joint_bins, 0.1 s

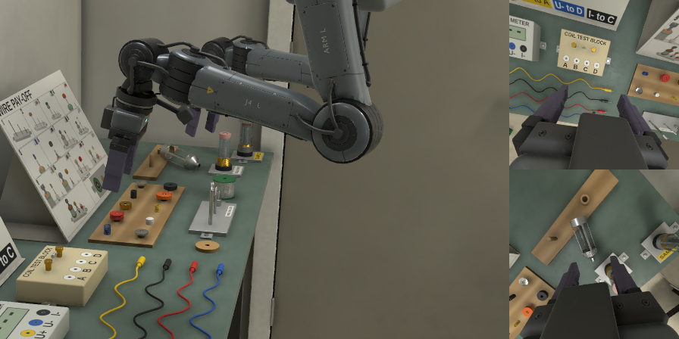R joints -2 2 27 96 -19 -80 17, 432 -437 112, 22 -11 -97, -42 -91 1, 60. L joints -25 6 -2 130 3 -94 16, 324 261 196, 19 5 -98, 25 -97 0, 94. Torso joints 561. Base. Camera -297 1542 641, 27 -92 -29, -95 -30 6

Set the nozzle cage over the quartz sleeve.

130 131 125 120 127 133 125 162 128 128 128 128 128 128 128 255 128 128 128 128
